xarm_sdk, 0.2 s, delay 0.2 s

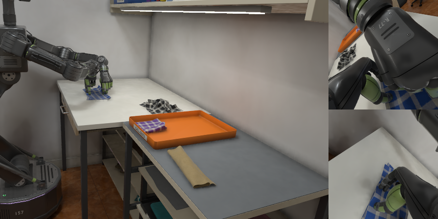R 454 25 816, 1 0 -100, -1 100 0, 35, tips 13 7 124, 21 56 125, 4 57 125, -10 41 66, -21 39 59. L 554 -6 816, 0 -1 -100, -2 100 -1, 35, tips 13 -7 124, 21 -57 125, 4 -57 125, -10 -41 66, -21 -39 59. Base. Camera 141 -1862 1318, 41 86 -30, 91 -41 7
right.set_servo_cartesian([454.3, 25.2, 816.2, 179.8, 0.6, -179.6])
right.set_gripper_position(307)
right.move_thumb(13.0, 6.8, 124.4)
right.move_index(20.6, 56.2, 125.4)
right.move_middle(3.8, 56.8, 125.4)
right.move_ring(-9.8, 40.6, 65.8)
right.move_little(-21.4, 39.3, 59.3)
left.set_servo_cartesian([554.0, -5.9, 815.7, -179.2, 0.2, -179.1])
left.set_gripper_position(312)
left.move_thumb(12.9, -6.8, 124.5)
left.move_index(21.0, -57.0, 125.3)
left.move_middle(3.8, -57.1, 125.1)
left.move_ring(-9.9, -40.6, 66.4)
left.move_little(-21.4, -39.4, 59.4)
base.move(0.0, 0.0, 0.0)

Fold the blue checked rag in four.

right.set_servo_cartesian([454.3, 24.6, 813.8, 179.9, 0.6, -179.6])
right.set_gripper_position(210)
right.move_thumb(14.5, 19.6, 124.9)
right.move_index(20.7, 57.4, 125.6)
right.move_middle(3.7, 57.4, 125.2)
right.move_ring(-9.8, 40.7, 65.5)
right.move_little(-20.8, 39.4, 58.4)
left.set_servo_cartesian([553.6, -5.7, 813.5, -179.2, 0.2, -179.1])
left.set_gripper_position(317)
left.move_thumb(13.0, -6.8, 124.4)
left.move_index(21.1, -57.3, 125.3)
left.move_ring(-9.9, -40.7, 66.5)
left.move_little(-21.1, -38.8, 59.2)
base.move(0.1, -0.2, 0.0)
